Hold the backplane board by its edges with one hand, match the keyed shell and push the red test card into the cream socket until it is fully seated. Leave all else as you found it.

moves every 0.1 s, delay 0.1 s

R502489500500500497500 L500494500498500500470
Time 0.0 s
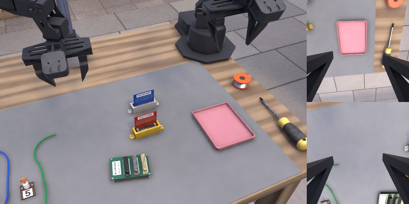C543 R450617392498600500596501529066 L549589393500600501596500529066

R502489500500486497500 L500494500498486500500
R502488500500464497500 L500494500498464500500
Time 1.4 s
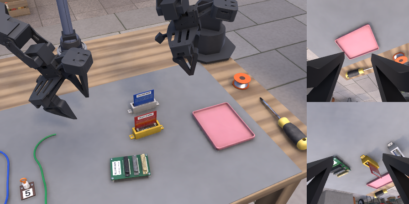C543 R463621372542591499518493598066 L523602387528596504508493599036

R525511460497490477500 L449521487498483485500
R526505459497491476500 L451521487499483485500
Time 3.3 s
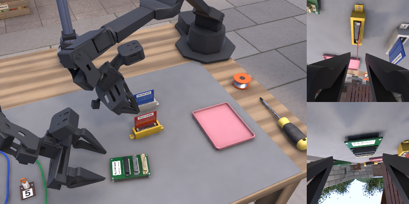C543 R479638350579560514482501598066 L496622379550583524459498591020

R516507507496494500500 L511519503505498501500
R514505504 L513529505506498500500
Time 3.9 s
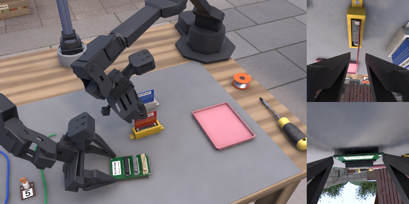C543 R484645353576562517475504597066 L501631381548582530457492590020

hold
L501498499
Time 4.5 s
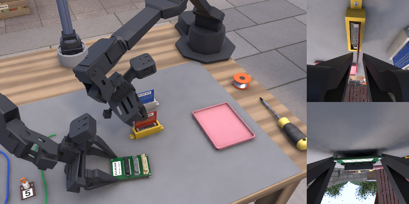C543 R485645353577562516475505597059 L501632381548582531457492590004

R504489500
hold
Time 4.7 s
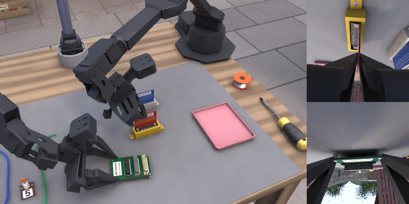C543 R485645353577562516476505597059 L501632381548582531457492590000

hold
R504476498498500496500 L501486497498500501500
R503468497497500495500 L501474495496500502500
R500478498498500497500 L501462495
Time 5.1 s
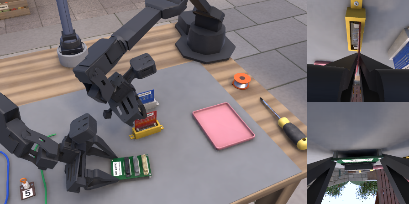C543 R485646353577562516476505597059 L501632382549582531457492590000

R496490499500500499500 L500452495495501503500
R497493499 L499448495494504503500
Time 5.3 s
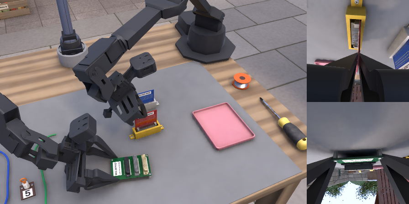C543 R484646353577562516476505597059 L501630381549582531457491590000

R497494499 L498449494494508503500
L498456492493514504500
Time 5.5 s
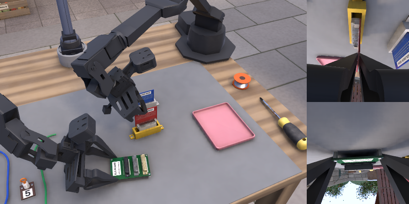C543 R484645353577562516476504597059 L501626381549581531458491591000

L498464490494519504500
L499470487493522504500
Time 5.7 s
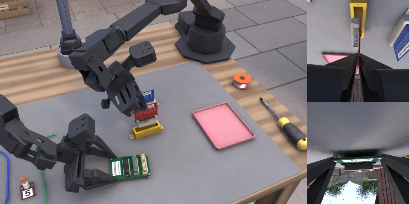C543 R484645353577561517476504597059 L501623380551582527464491593000

L501475486494524503500
L501477485493525503500
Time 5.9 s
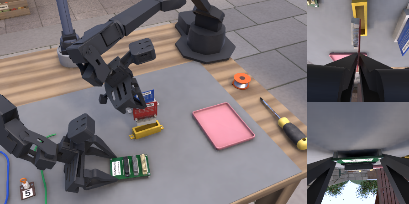C543 R484645353577561517476504597059 L501621378552583521475492596000

L501477485493525503500
L500477485493525503500
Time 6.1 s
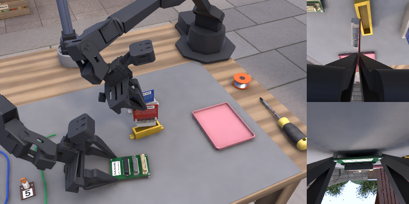C543 R484645353577561517476504597059 L502621376554583513488492599000

L500476485494525503500
L500476484494525504500
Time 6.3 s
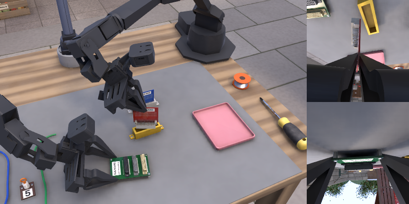C543 R484645353577561517476504597059 L502621374555583505502493600000

L500475484494525504500
L501475483493524504500
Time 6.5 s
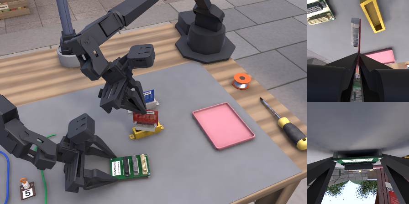C543 R484645353577561517476504597059 L502621372555584498515493599000

L502474482493524503500
L502474482493524503500
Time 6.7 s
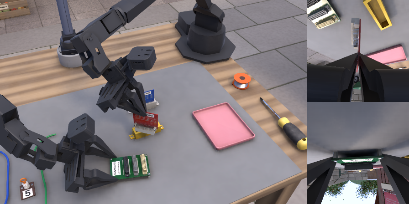C543 R484645353577561517476504597059 L502620369552584488531494595000

L502474483493525503500
L503473483493525504500
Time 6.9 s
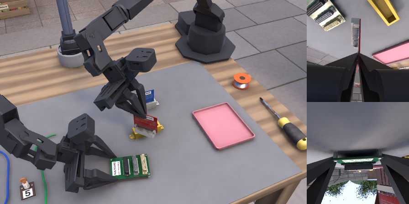C543 R484645353577561517476504597059 L502620367551585483540495591000

L503473484493524504500
L503473484493524504500
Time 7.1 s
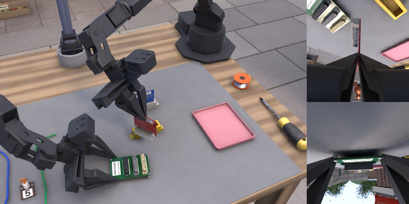C543 R484645353577561517476504597059 L502620364546585473556496583000

L502473484493524503500
L501473483494525504500
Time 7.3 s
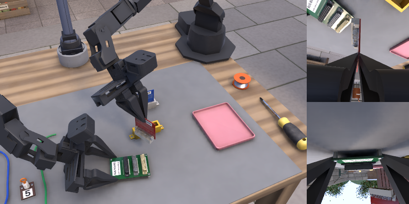C543 R484645353577561517476504597059 L502619363542585469563497577000

L500472483494524504500
L500468484492524505500
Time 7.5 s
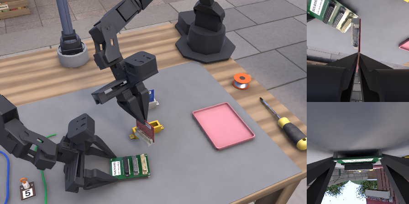C543 R484645353577561517476504597059 L502619360536585461576498565000

L501464485491524505500
L501469485492525504500
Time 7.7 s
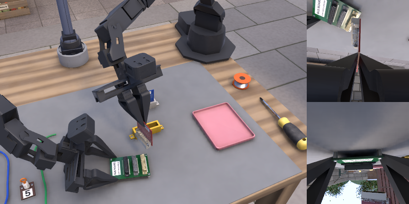C543 R484645353577561517476504597059 L502618358531585458582499558000

L501478484494525503500
L500495484497524502500
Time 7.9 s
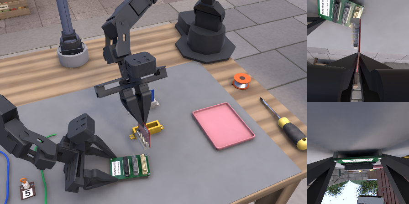C543 R484645353577561517476504597059 L502616356524585452589501546000

L500507485498522502500
L501509488498515501500
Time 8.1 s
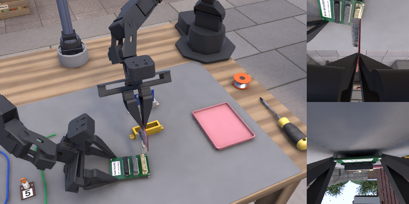C543 R484645353577561517476504597059 L502617354517585450594501533000

L502509491
L502507495
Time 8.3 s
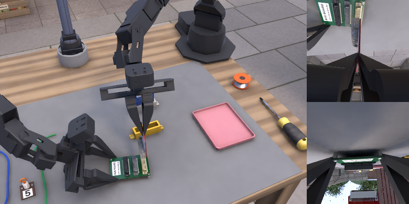C543 R484645353577561517476504597059 L502619352511585448597502522000

hold
hold
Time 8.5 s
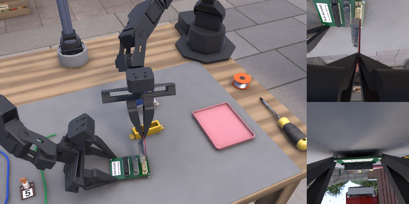C543 R484645353577561517476504597059 L502622351509584447598502520000

hold
hold
